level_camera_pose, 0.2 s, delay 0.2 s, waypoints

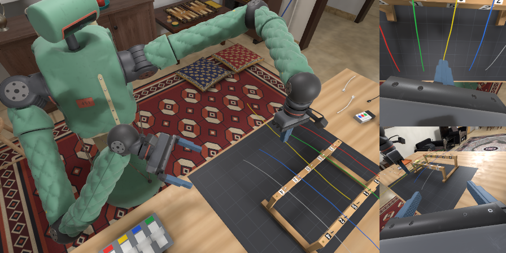R 3 550 318, 92 31 -23, -24 0 -97, 110. L 321 610 462, 4 100 -9, -91 -1 -42, 0. Camera 1586, -1 76 65, 100 1 0
R501638330592531477476500403110 L580652365504600491409499458000

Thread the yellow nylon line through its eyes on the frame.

L578652370504600491409500458000
